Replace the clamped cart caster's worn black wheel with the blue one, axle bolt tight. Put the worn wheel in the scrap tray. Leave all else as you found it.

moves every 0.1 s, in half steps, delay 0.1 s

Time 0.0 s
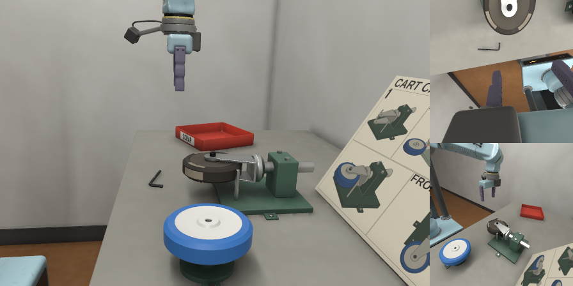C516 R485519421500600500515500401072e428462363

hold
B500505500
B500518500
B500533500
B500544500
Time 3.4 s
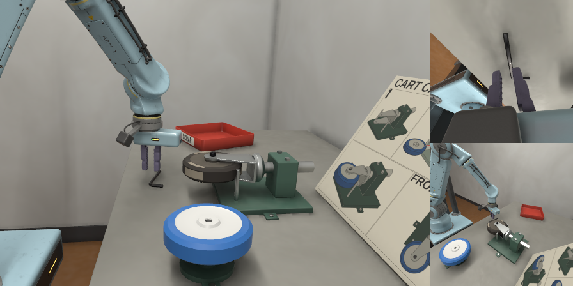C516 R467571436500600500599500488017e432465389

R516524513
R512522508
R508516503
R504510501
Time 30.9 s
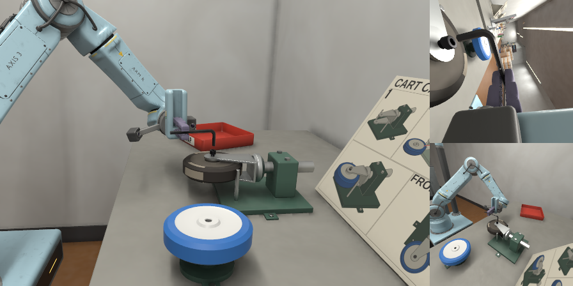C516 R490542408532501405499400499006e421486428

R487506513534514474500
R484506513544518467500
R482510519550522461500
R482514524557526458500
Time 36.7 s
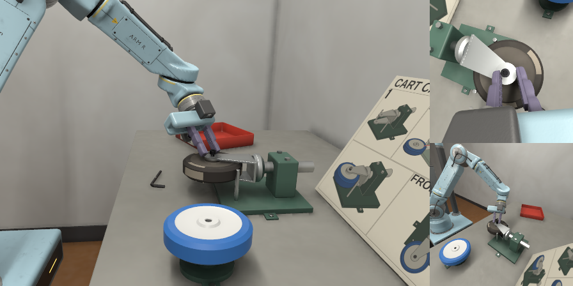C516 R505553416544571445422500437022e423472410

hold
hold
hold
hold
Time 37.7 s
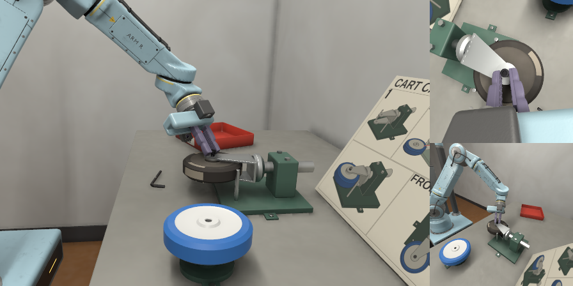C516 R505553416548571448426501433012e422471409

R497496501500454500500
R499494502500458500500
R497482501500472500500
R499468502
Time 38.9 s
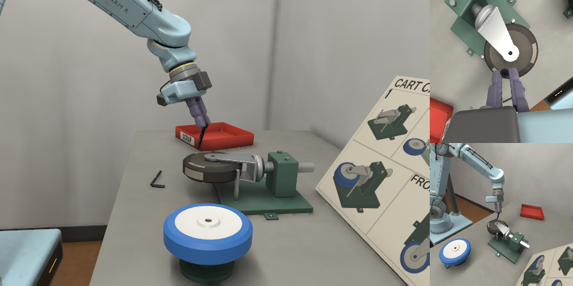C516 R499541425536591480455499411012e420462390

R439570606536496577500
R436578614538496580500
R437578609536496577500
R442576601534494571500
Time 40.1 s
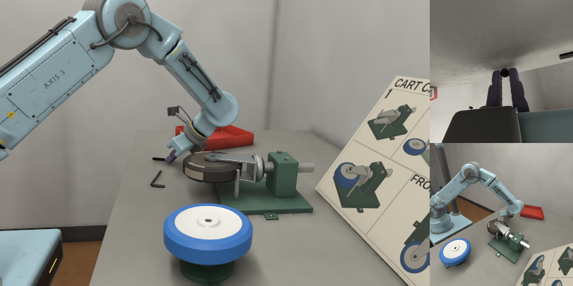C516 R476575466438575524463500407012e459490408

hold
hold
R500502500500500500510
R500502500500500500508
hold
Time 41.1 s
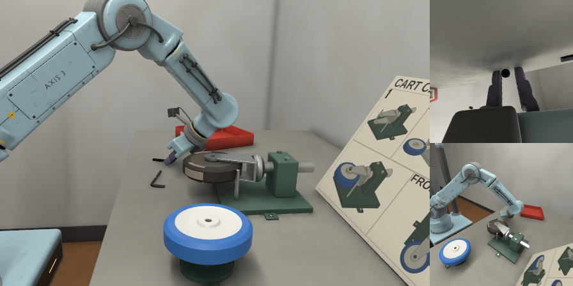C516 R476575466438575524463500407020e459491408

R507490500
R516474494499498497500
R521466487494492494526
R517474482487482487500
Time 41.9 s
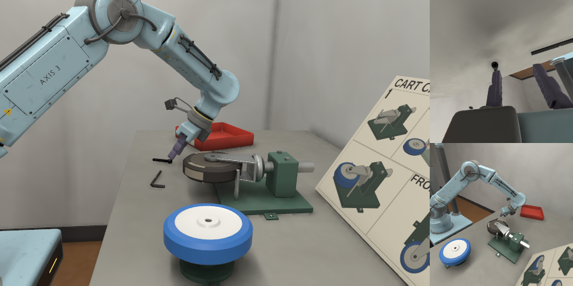C516 R480568459450587497485488402046e455488409

R503498445460446459500
R503498442458442455500
R504498440456440454500
R503498437453438452500
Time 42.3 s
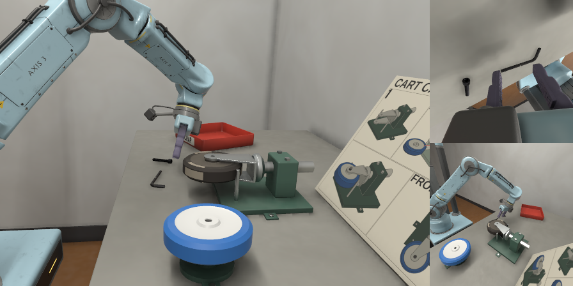C516 R481567446494588453519455413046e439482416

R504498440452438453500
R504496440451436451500
R505496446453438452500
R506494448455440456500
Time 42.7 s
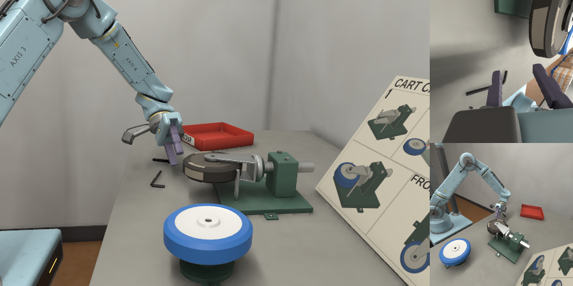C516 R482567435541565436529424441046e427479419

R506496456458444458500
R507496461462448460500
R508496467464452464500
R512496472468458469500
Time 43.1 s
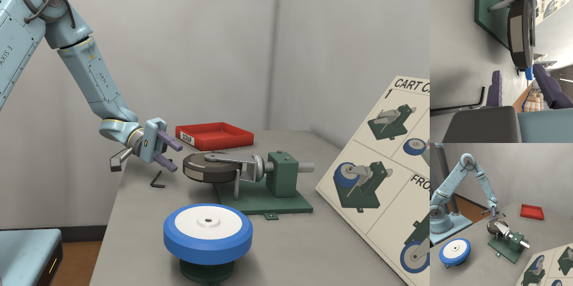C516 R484566425583524449517403482046e412482426

R511498481475466476500
R511500488482476483500
R509498494491488489500
hold
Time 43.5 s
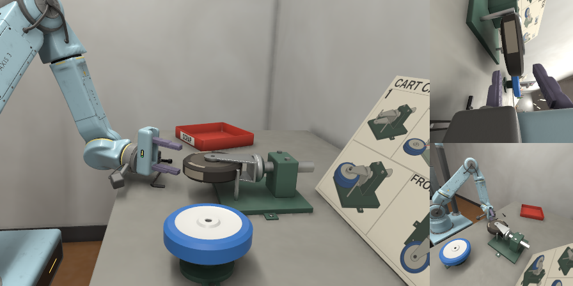C516 R486565422593507463506400497046e409486431

hold
R508498498500498500500
R521496494
R535498487499500502500
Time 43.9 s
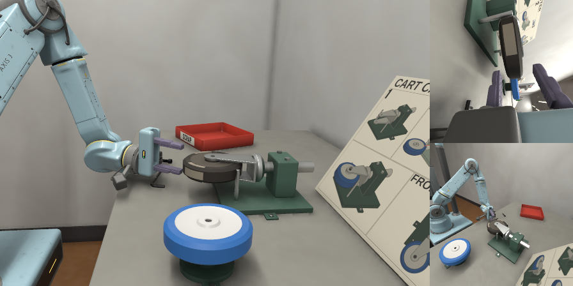C516 R488565422593505464505400498046e409487432

R542498484
R543498483
R539498485
R523498491
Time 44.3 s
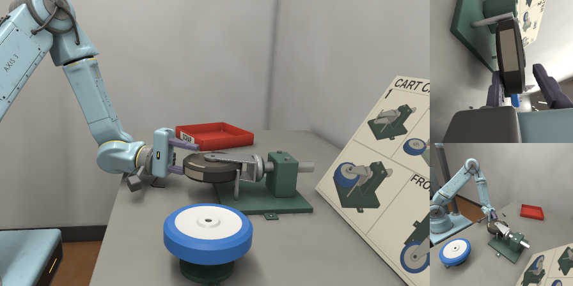C516 R497564418593506464505400498046e416488431

R507496497
R500496500
hold
hold
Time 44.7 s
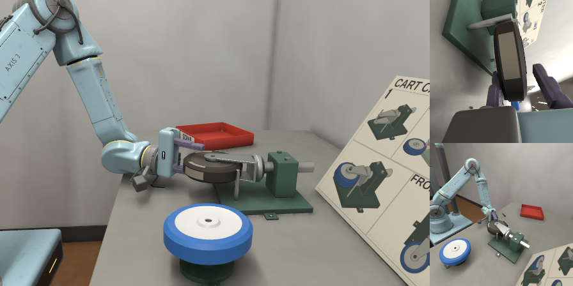C516 R498564417593506464505400498046e416487431

R500500500500500500460
R500500500500500500460
R500500500500500500460
R500500500500500500460
hold
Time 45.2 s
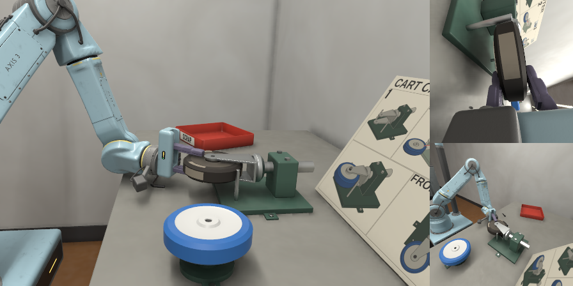C516 R498564417593506464505400498033e416487431

hold
hold
hold
R494500498
R487500498
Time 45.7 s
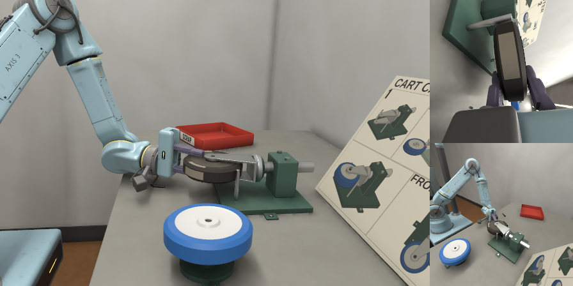C516 R498564417593505464505400498033e416487431

R474500499
R465500506
R462500528
R462500554
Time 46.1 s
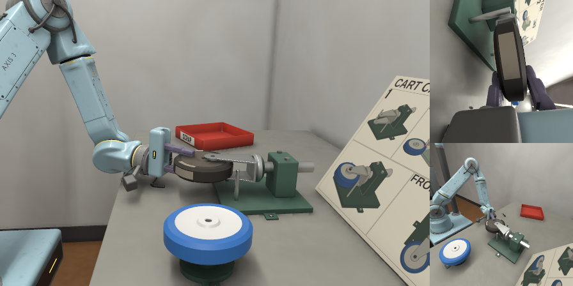C516 R491564419593506464505400498033e412486431

R464500572
R468498577
R471496569500498500500
R476492558499494502500
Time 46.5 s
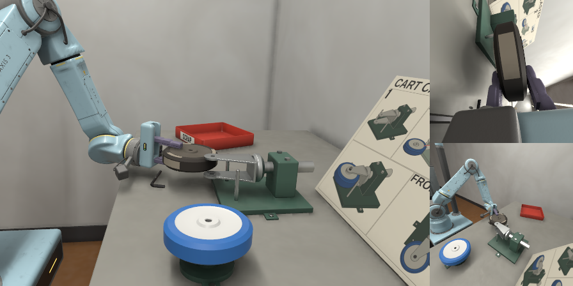C516 R485564433593506464506400498033e406488433

R490488558500488507500e482494495
R505486568499484512500
R515484582498478513500
R521482598499474516500
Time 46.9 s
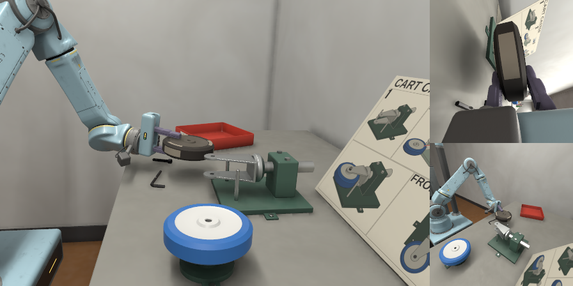C516 R483561447595512473513401500033e403486432

R527480611499470519500
R533480620500468522500
R533482623500464522500
R536480630500460522500
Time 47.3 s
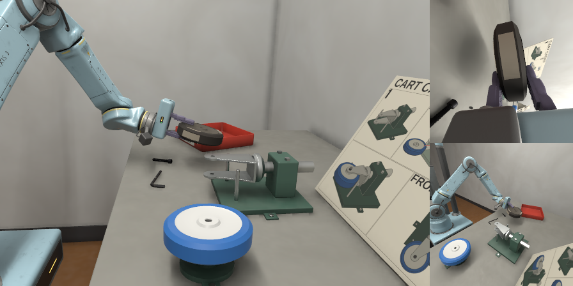C516 R489557472596527494527404505033e407484430

R534480626501460520500
R532482625501460520500
R530482621501460520500
R528484613499462519500
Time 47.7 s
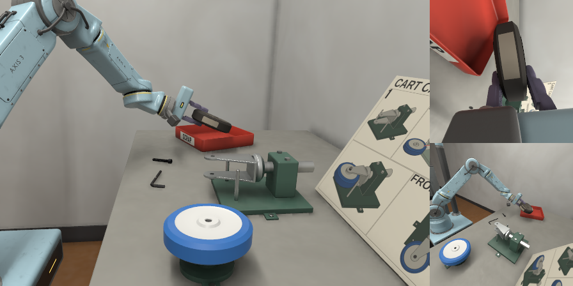C516 R497554499588542522540410515033e417486429

R523484599501466517500
R519488587501470513500
R516488563502478508500
R509492540501486506500
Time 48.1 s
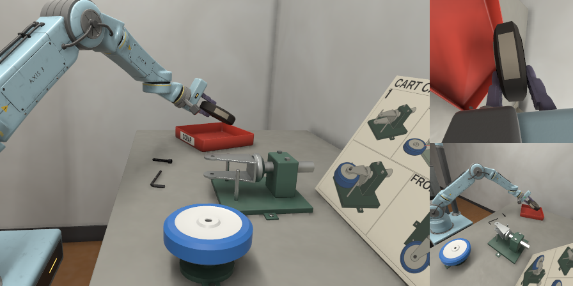C516 R501551519575552541545415526033e430492431

R503496517
R501498506
hold
hold
R502512501501500498500
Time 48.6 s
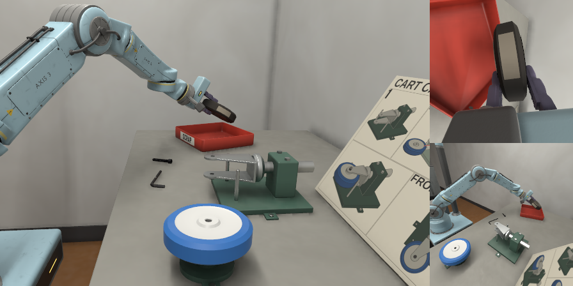C516 R502550523572553544546415528033e434494431

R503526502
R507542504
R509550504501500498500
R507548504
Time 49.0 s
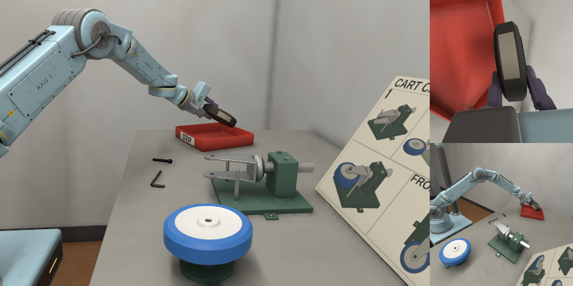C516 R503557524572553544545415527033e434499435

R503538502
R502522501
R500514500
hold
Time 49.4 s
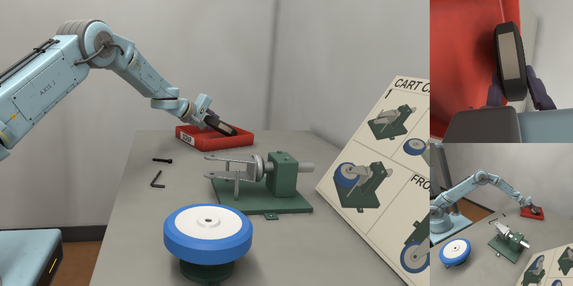C516 R504565524572553544545415528033e434502437

R500502500500500500539
hold
hold
R500498500
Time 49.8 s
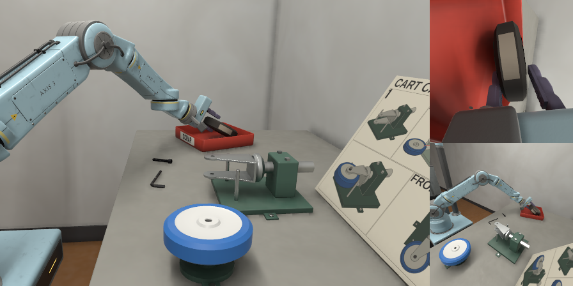C516 R504565524573552544545415527045e434502437

hold
hold
R498500499
R495504497497500505500
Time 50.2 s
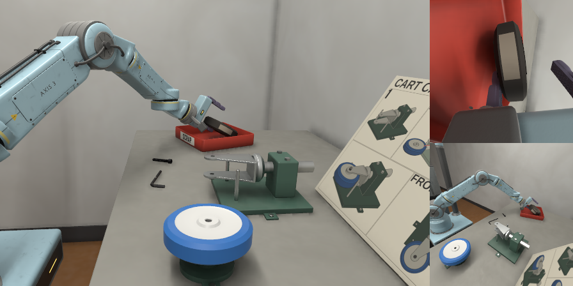C516 R504565524572553544545415527072e434502437

R489508495493500510500
R485512490489500517500
R479514488488500521500
R480516487487500523500
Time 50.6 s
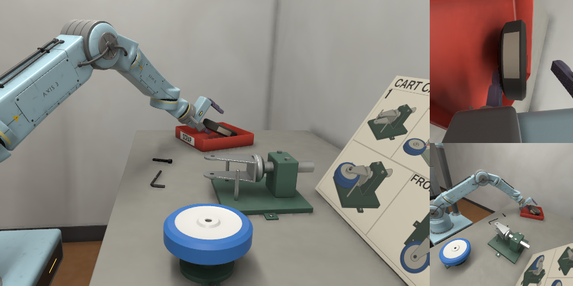C516 R501567523567562541553421532072e436501435

R482516488486500522500
R483516489484500523500
R482514491486500524500
R486514493487500523500
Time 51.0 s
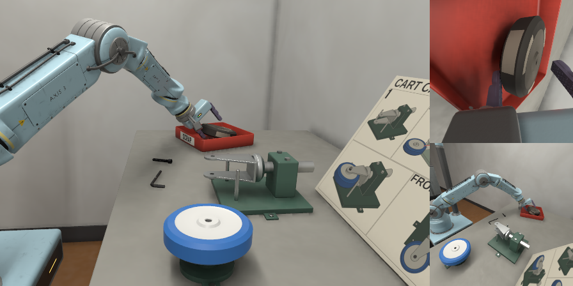C516 R497571520555576534565435540072e442502432

R488514492487500523500
R487510491489500517500
R487504491493500510500
R487500494497500505500
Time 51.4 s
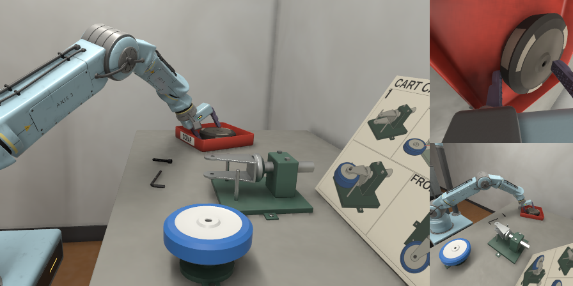C516 R494573519544586527573448545072e447505432

R493500493
hold
hold
hold
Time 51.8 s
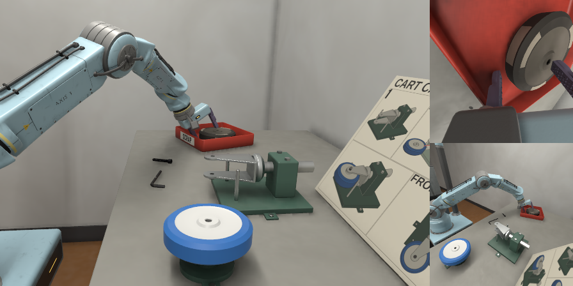C516 R493573517543587526574450545072e447504431

R495492497
R489480495
R484452492
R482434488500502500474
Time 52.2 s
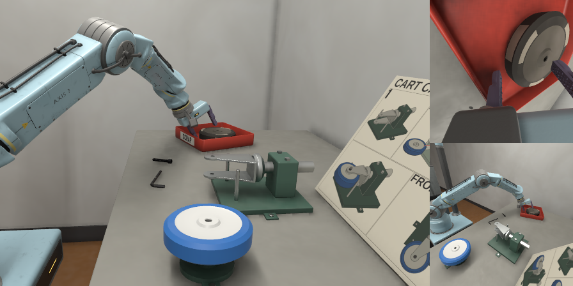C516 R492570517543586526574450545072e446502430

R486438481499506497500
R489460476498510492500
R495480461496516488500
R499488444496520485500
